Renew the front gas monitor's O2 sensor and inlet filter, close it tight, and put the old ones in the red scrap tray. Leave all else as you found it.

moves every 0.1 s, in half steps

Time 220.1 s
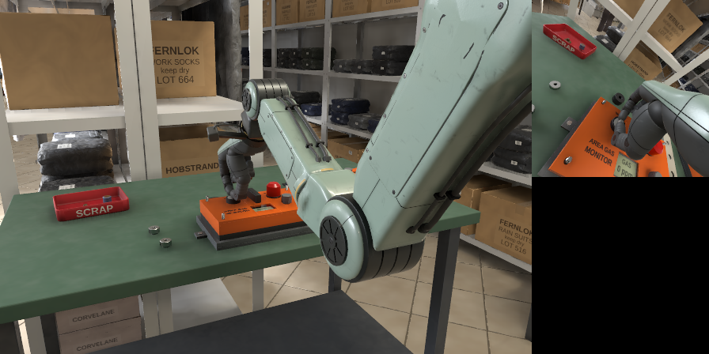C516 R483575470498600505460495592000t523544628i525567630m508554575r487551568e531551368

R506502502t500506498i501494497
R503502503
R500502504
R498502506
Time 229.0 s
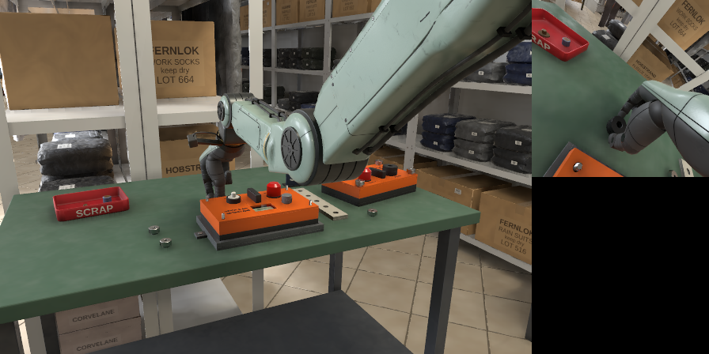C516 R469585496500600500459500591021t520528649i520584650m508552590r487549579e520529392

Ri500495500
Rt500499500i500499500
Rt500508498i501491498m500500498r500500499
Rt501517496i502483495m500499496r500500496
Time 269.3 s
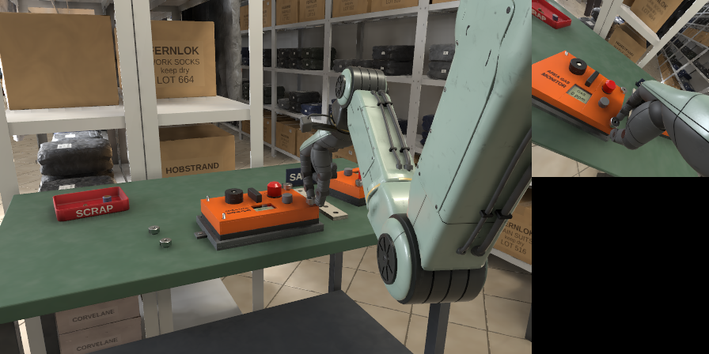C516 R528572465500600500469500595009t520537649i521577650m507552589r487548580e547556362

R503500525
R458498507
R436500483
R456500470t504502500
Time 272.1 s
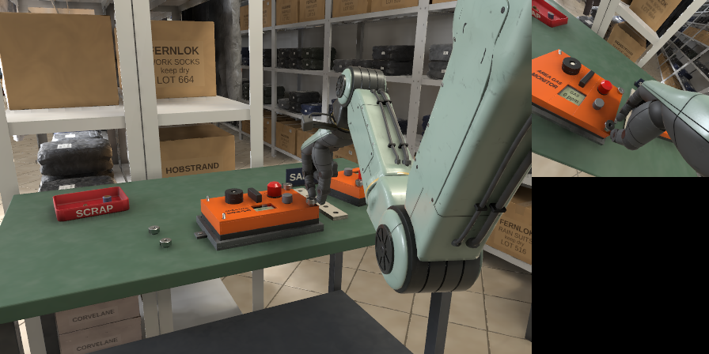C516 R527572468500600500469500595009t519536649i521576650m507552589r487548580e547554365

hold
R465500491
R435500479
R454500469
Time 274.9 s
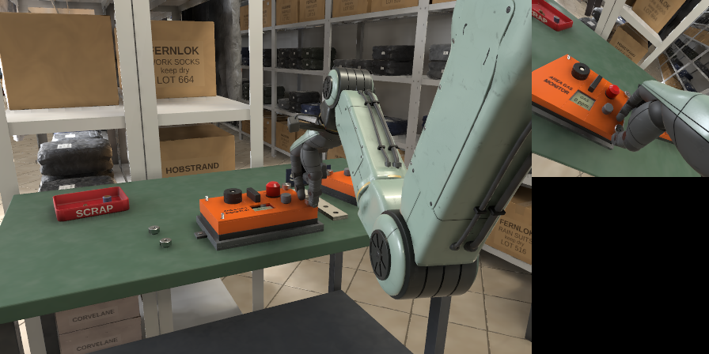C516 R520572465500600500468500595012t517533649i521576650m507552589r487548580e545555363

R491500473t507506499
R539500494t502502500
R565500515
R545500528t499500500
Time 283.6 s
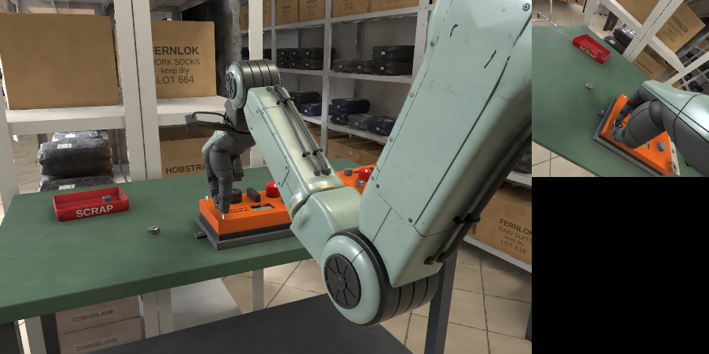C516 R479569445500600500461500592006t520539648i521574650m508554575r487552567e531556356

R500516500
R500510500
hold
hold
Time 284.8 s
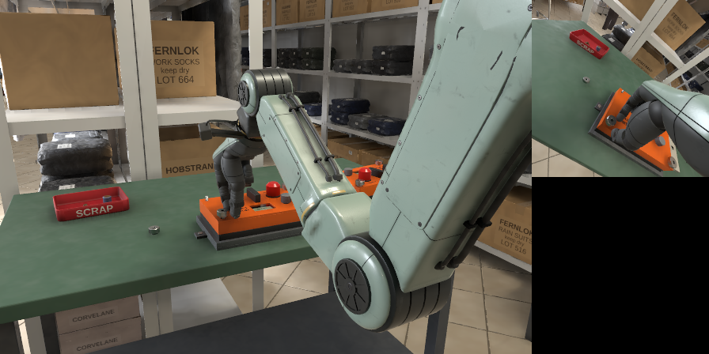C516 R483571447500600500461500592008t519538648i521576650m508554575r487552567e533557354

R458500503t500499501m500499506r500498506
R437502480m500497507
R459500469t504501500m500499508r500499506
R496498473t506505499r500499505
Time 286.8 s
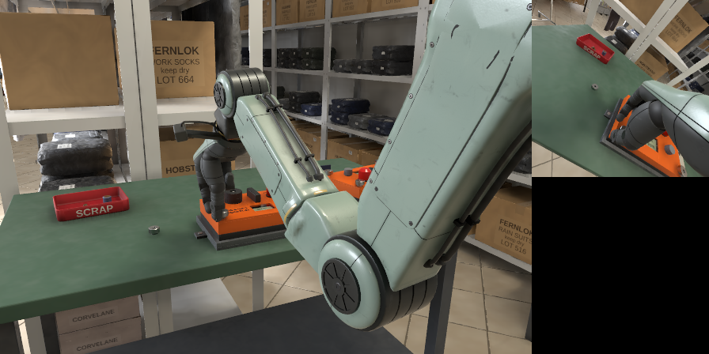C516 R474571443500600500461500592009t519536649i521576650m508553590r487548580e530557354

R537500498t501501500
R562500522
R541502531
R502502527
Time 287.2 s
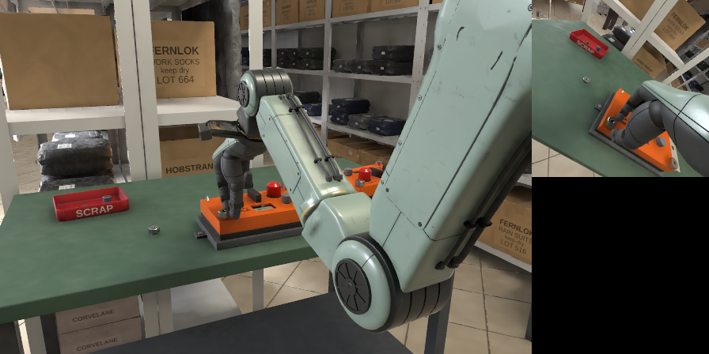C516 R483572448499600500461500592009t520536649i521576650m508553590r487548580e533557354

R460500504
R438500478
R457498466
R496498473t504506499
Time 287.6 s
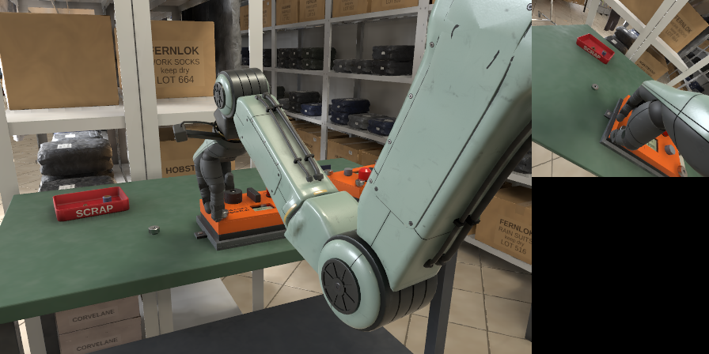C516 R474572443500600500461500592009t519536649i521576650m508553590r487548580e530557354

R539500498t501502500
R562500522
R541502531
R502502527
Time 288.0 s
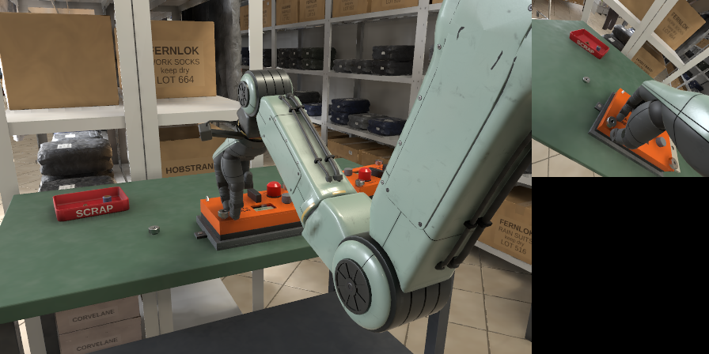C516 R483572448500600500461500592008t520537649i521576650m508553590r487548580e533557354

R458500503
R438500478
R457498466
R496498473t504505499
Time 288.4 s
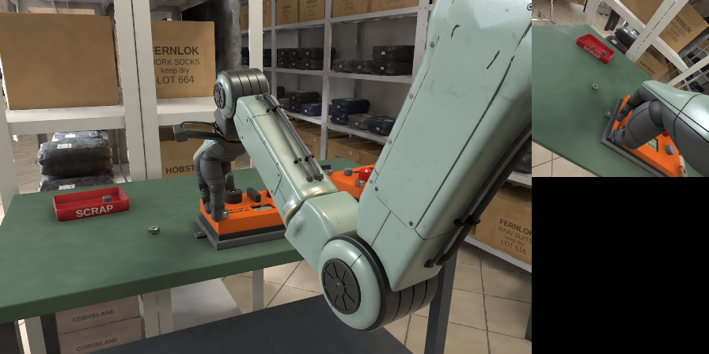C516 R474572443500600500460500592009t519536649i521576650m508553590r487548580e530557354

R539500498t501501499
R562500522
R541500531
R502502527
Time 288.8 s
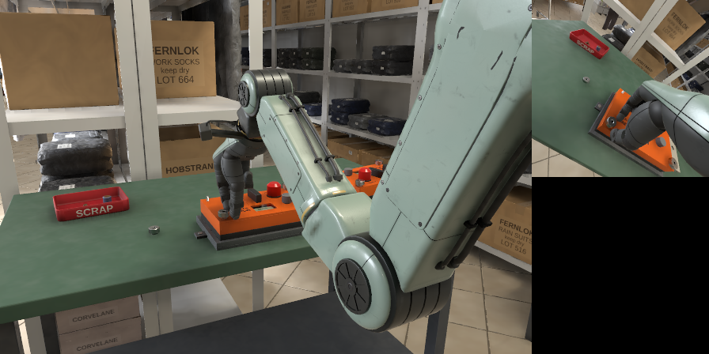C516 R483572448499600500461500592008t520537648i521576650m508553590r487548580e533557354

R458500503
R436500477
R457498466t503502500
R496498473t504505500
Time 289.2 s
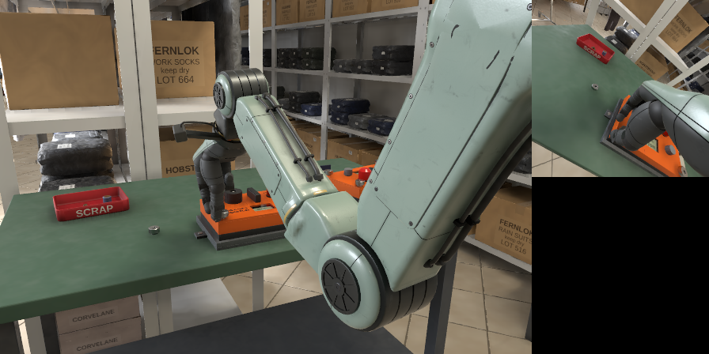C516 R474572443500600500461500592009t519536648i521576650m508553590r487548580e530557354

R539500498t501502500
R564500523
R541502531t499500500
R502502527
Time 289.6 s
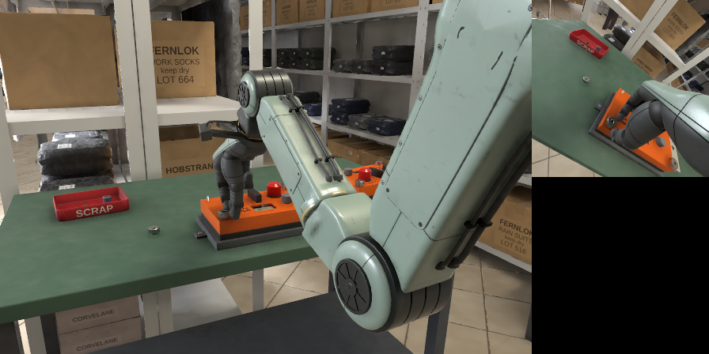C516 R483572448499600500461500592008t520537649i521576650m508553590r487548580e533557354

R458500503
R436500477
R457498466t504502500
R496498473t505505499
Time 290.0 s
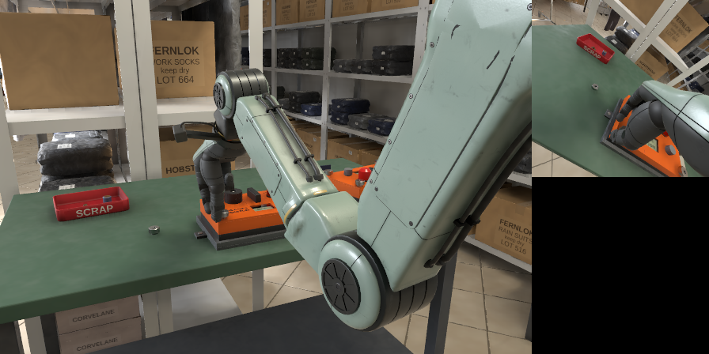C516 R474572443500600500461500592009t519536649i521576650m508553590r487548580e530557354

R540500496t501502500
R562500522
R541500533t499500500
R502500527
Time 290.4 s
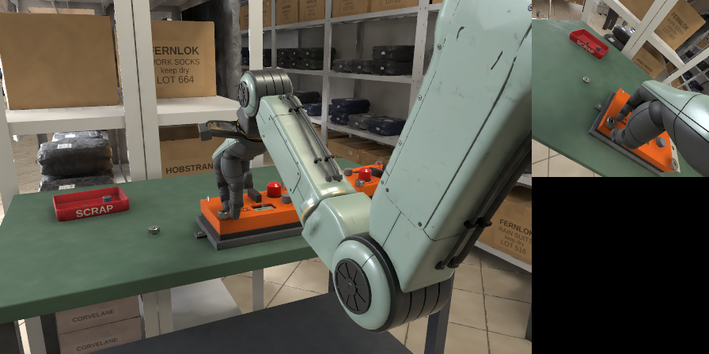C516 R483572448499600500461500592008t520537649i521576650m508553590r487548580e533557354

R460500504
R438500478
R457500466t504502500
R496500473t505505499
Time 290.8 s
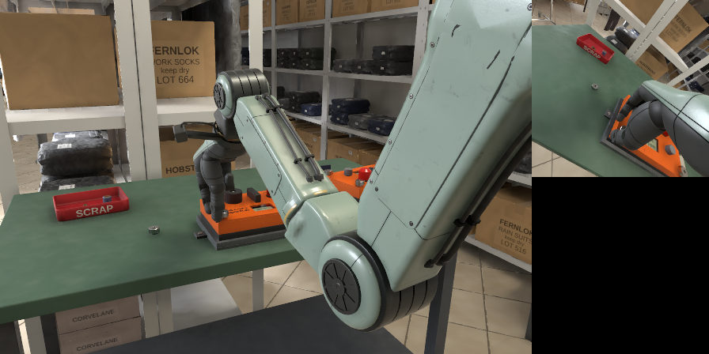C516 R474572443500600500461500592009t519536649i521576650m508553590r487548580e530557354

R539500498t502501500
R562500522t500501500
R541500531t499500500
R502500527
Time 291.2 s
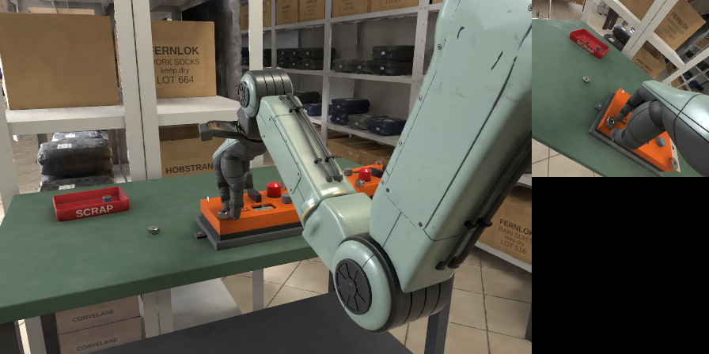C516 R483572448499600500461500592008t520537649i521576650m508553590r487548580e533557354

R458500503
R438500478
R457500466t504502500
R496500473t505505499
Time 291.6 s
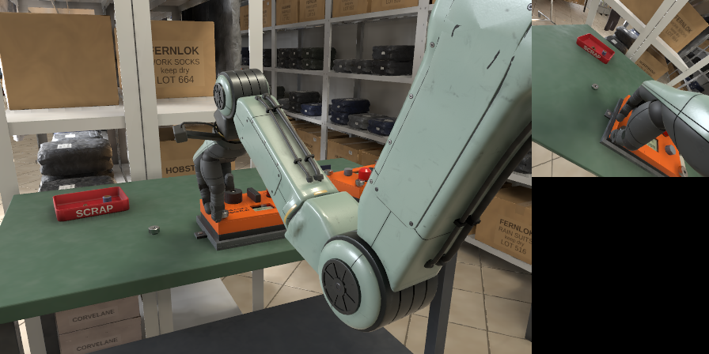C516 R474572443500600500460500592009t519536649i521576650m508553590r487548580e530557354

R539500498t501502500
R562500522
R541500531t499500500
R508500529
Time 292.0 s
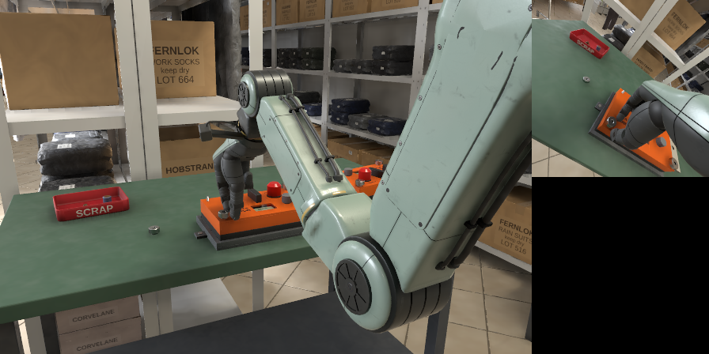C516 R483572448499600500461500592008t520537649i521576650m508553590r487548580e533557354

R493500517
R496500505
hold
hold
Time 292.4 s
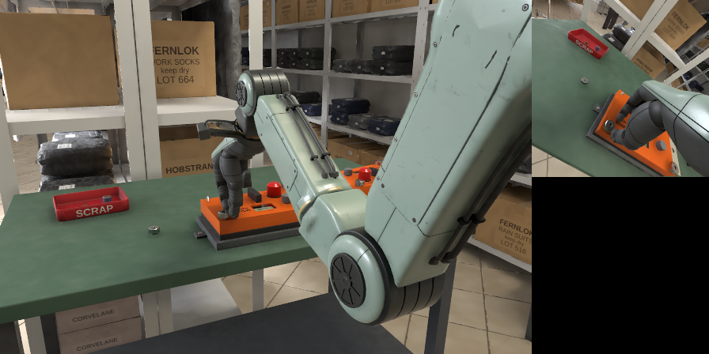C516 R482572449500600500461500592009t519536649i521576650m508553590r487548580e532556356

R465500486
R436500471
R456500465
R496500473t505505500
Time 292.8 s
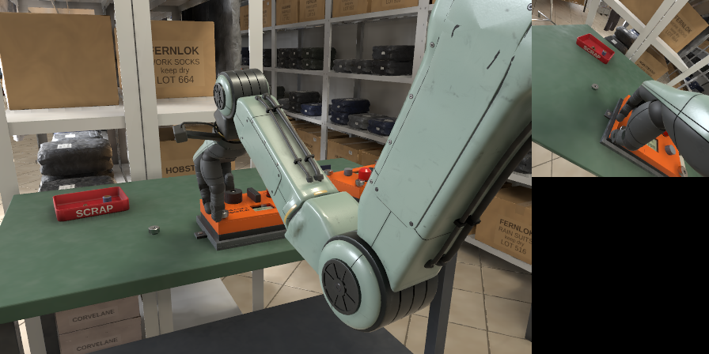C516 R474572443500600500461500592009t519536649i521576650m508553590r487548580e530557354

R540500496t502501500
R564500523t501500500
R541502533t499500500
R502502527
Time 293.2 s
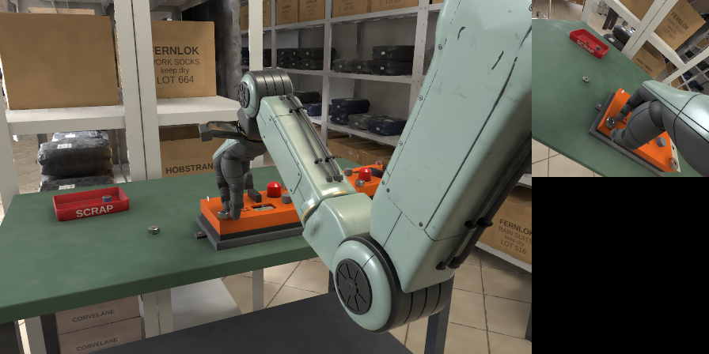C516 R483572448499600500461500592008t520537649i521576650m508553590r487548580e533557354

R458500503
R436500477
R459498467t504502500
R498498473t505505499
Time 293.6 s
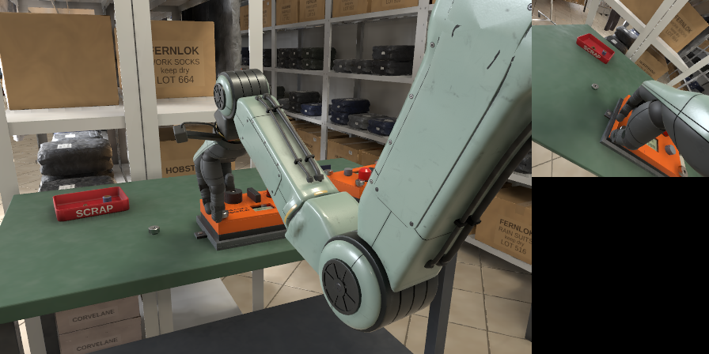C516 R475572443500600500461500592009t519536649i521576650m508553590r487548580e530557354

R539500498t501501500
R562500522
R540502531
R501502526
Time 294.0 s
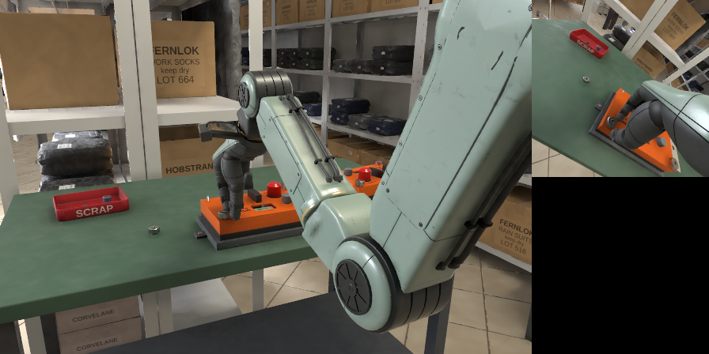C516 R483572448500600500461500592009t520536649i521576650m508553590r487548580e533557354

R460500504
R438500478
R457498468
R496498473t504505499
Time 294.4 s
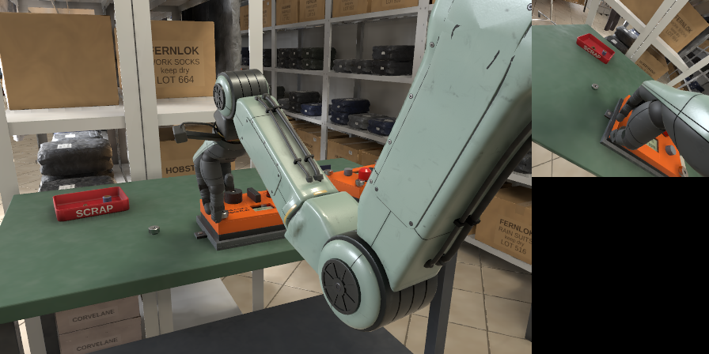C516 R474572443500600500461500592009t519536649i521576650m508553590r487548580e530557354

R540500496t501502499
R563500520
R541500531
R502502527
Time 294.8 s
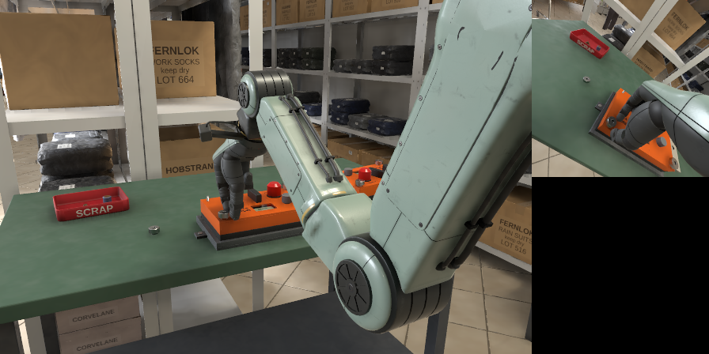C516 R483572447499600500461500592008t520537648i521576650m508553590r487548580e533557354

R460500504
R438500478
R457498468
R493498474t505505500
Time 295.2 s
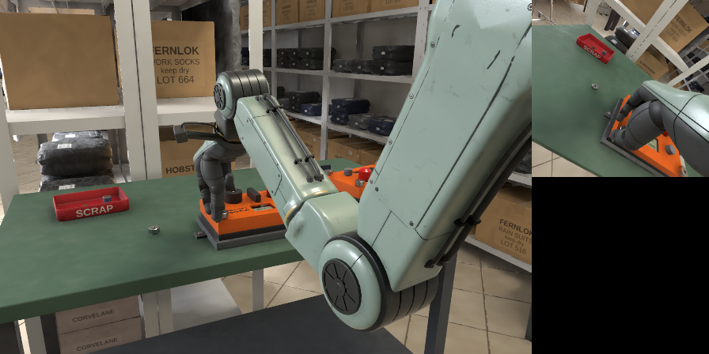C516 R474572443500600500461500592009t519536648i521576650m508553590r487548580e530557354

R540500496t501501500
R565500521
R541500531
R502502527
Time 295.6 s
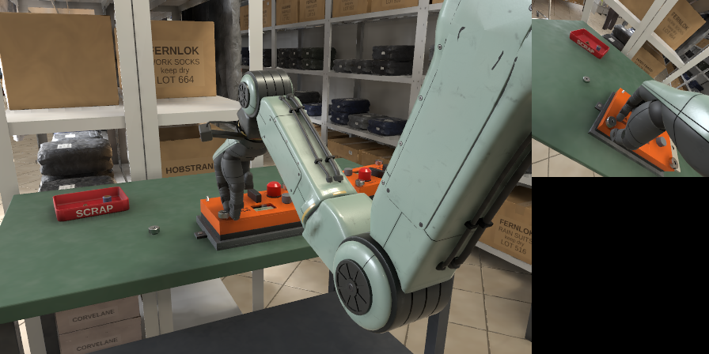C516 R483572448499600500461500592008t520537648i521576650m508553590r487548580e533557354

R458500503
R435500481
R452498481
R481498495t504506499
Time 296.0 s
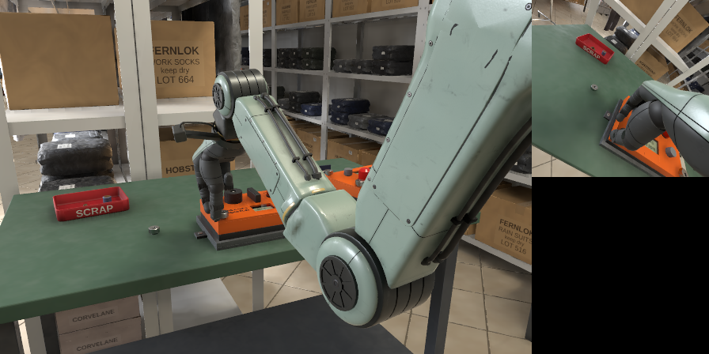C516 R473572445500600500461500592009t519536649i521576650m508553590r487548580e529556355

Rt501501500
hold
Rt499500500
hold
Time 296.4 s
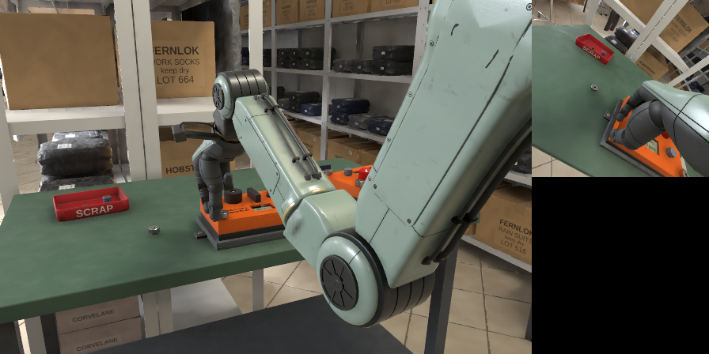C516 R474572445500600500461500592008t520537648i521576650m508553590r487548580e529556355

R498490499t499496500i499504500
R495472502t500494500i499506500
R479474511500502500500i499505500
R452498524500504500500
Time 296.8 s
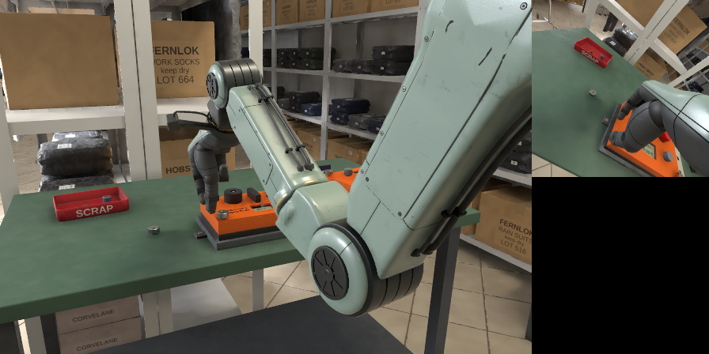C516 R470568447500600500462500592016t519531648i520581650m508553590r487548580e527555358

R431520533500506500500
R423526537500506500500
R424526535500506500500
R430524535502506501500
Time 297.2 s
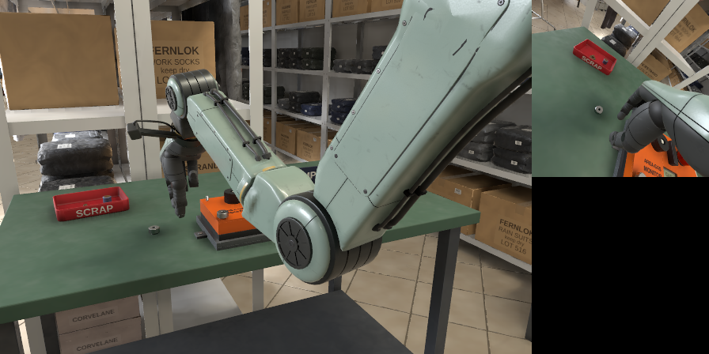C516 R453574455500600499466501594017t519531648i520581650m508553590r487548580e518549364

R436522531502504501500
R445518526502504501500
R463512518
R484506507
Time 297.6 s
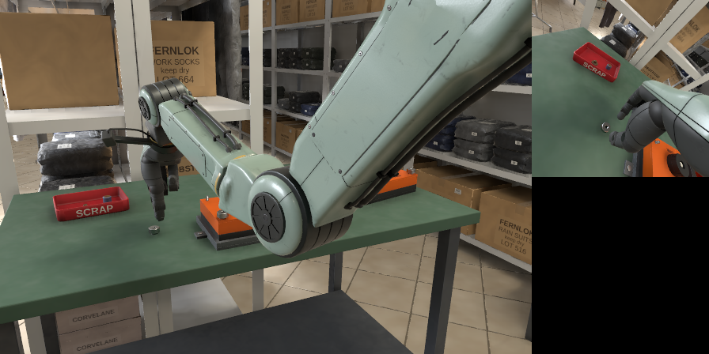C516 R443577460501600500468501595017t519531648i520581650m508553590r487548580e510543369

hold
hold
hold
hold
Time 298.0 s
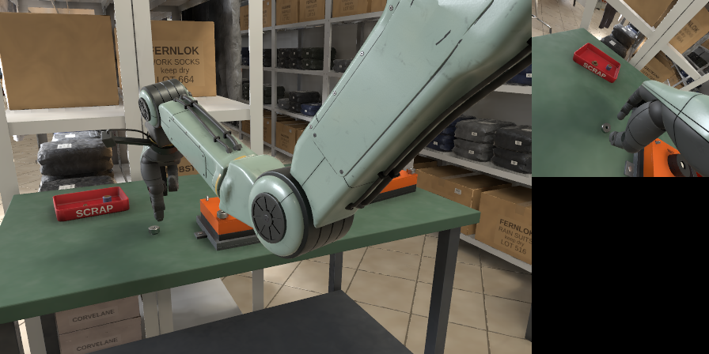C516 R443577460500600500468500595017t519531648i520581650m508553590r487548580e510543369

hold
hold
R491520496
R481540493
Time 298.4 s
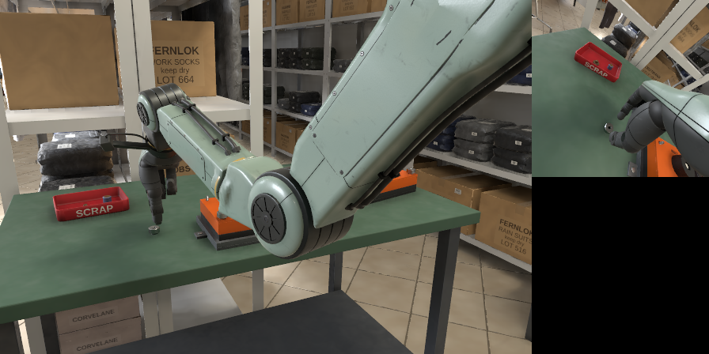C516 R442580459500600500468500595017t519531648i520581650m508553590r487548580e510543368

R485540494
R494528498
R500516500
R502508501
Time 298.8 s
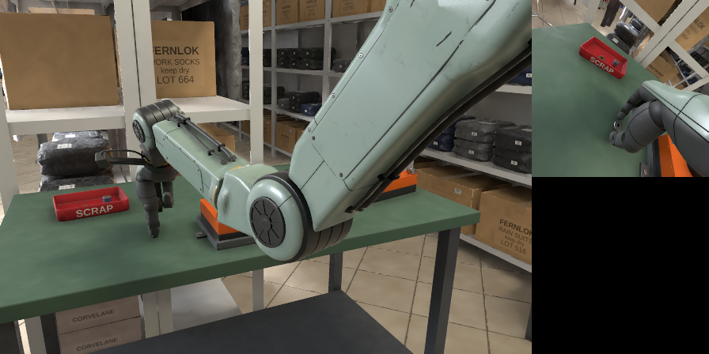C516 R441586459500600500468500595017t519531648i520581650m508553590r487548580e510544367

hold
hold
Rt500502500i500498500
Rt500505500i501495500
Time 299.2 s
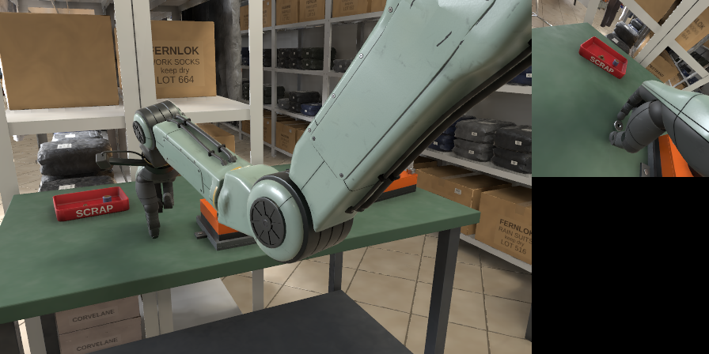C516 R441586459500600500468500595015t520532648i520580650m508553590r487548580e510544367

hold
Rt500504500i501495500
Rt500503500i500495500
Rt500503500i500495500
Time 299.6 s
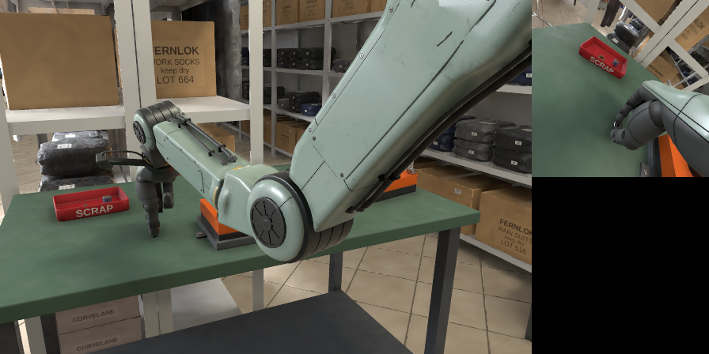C516 R441586459500600500468500595008t520537649i521574650m508553590r487548580e510544367

Rt500501500i500498500
Rt500504499i501496499m500500499r500500499
Rt500509497i501492497m500499496r500500497
Rt501512497i502488496r500500496
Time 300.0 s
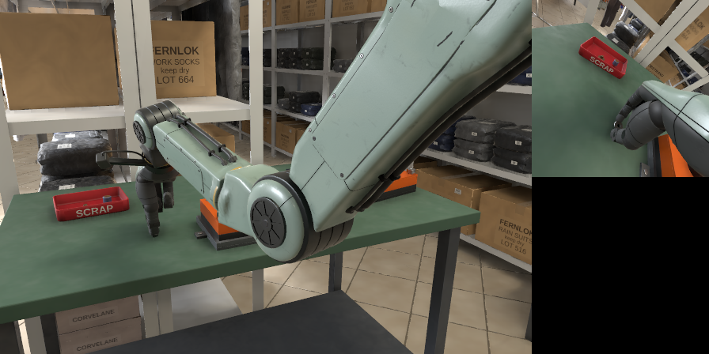C516 R441586459500600500468500595006t519538648i521573650m508552587r487548578e510544367

Rm500500496
Rt501512497m500500496r500500497
Rm500500496r500500497
Rm500500496r500500497
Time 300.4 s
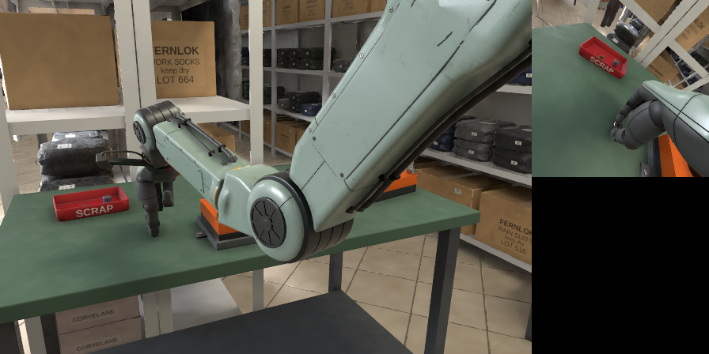C516 R441586459500600500468500595005t519538648i521572650m508552582r487548574e510544367

Rm500500496r500501497
Rm500500496r500501497
R500494500
R500486500m500501497r500501497
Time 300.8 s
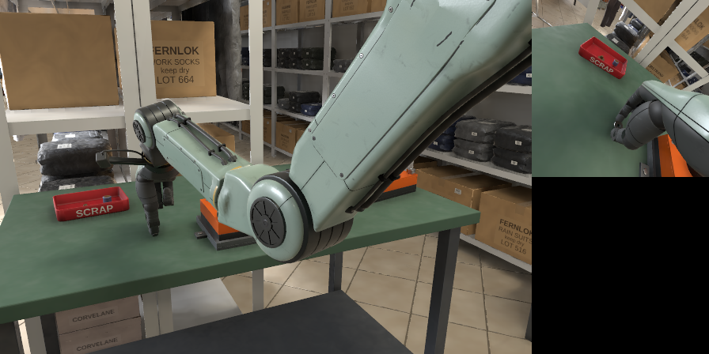C516 R441585459500600500468500595005t519538648i521572650m508552578r487549570e510544367

R500478500
R506470502
R530460512m500501499r499502499
R554452526
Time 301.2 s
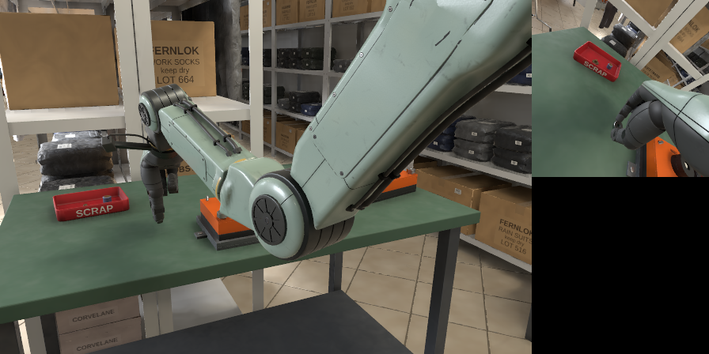C516 R445578461500600501468500595006t519538648i521572650m508554576r486551568e511544368

R567448531
R569448531
R569454533498502499500
R567460533
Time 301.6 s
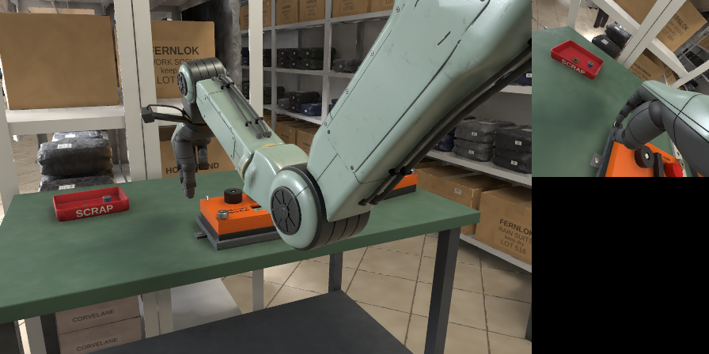C516 R460567468500600500469500595006t519538648i521572650m508554576r486552568e516543373

R554472526
R540486518500500500500
R527498513
R520506510
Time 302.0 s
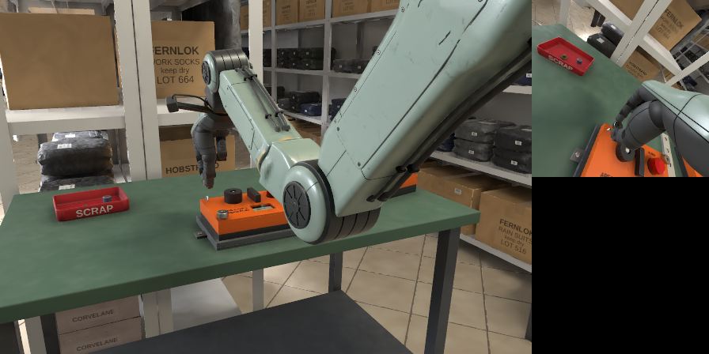C516 R469564472500600500469500595006t519538648i521572650m508554576r486552568e520543376

R511506504
hold
hold
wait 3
Rt502512497
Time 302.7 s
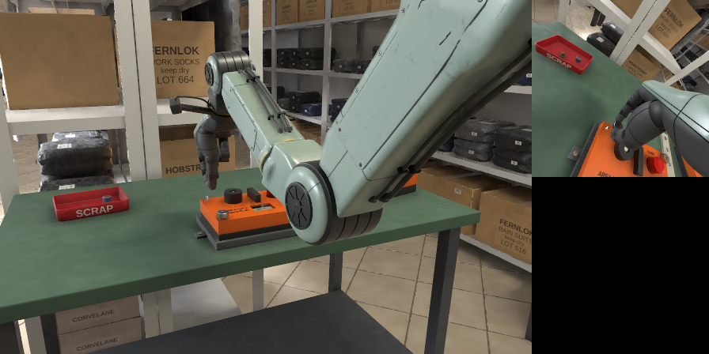C516 R470565472500600500469500595006t519538648i521572650m508554576r486552568e521543376

hold
hold
R492512499
R484526498
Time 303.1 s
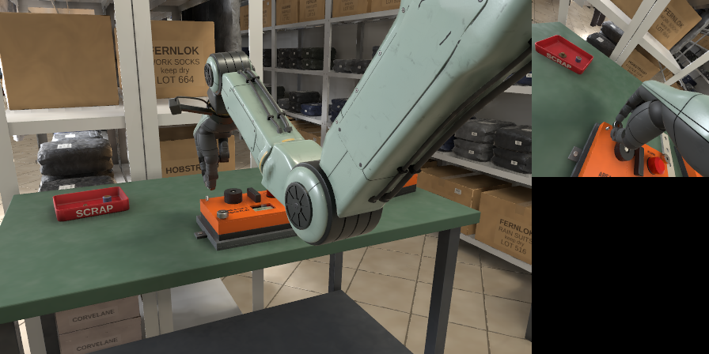C516 R469566472500600500469500595006t520538648i521572650m508554576r486552568e520543376

R488526497
R496518500
R500510500
hold
